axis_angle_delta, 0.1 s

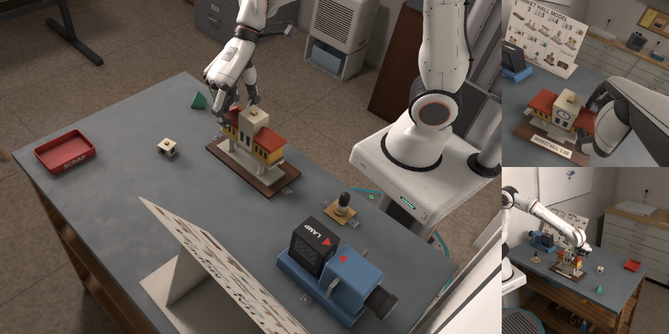R 456 -286 133, -3 26 -96, 99 14 1, 34, tips 21 28 163, 22 105 166, 9 63 90, -15 61 80, -32 60 73. Camera 964 373 849, -44 -52 -73, -80 60 6

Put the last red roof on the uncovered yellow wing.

position: 0.2 -0.2 1.9; gripper: 3.3; thumb: -0.1 0.1 0.0; index: 0.0 -0.2 -0.1; middle: 0.0 0.1 -0.1; ring: 0.0 0.0 0.0; little: 0.1 0.0 0.0
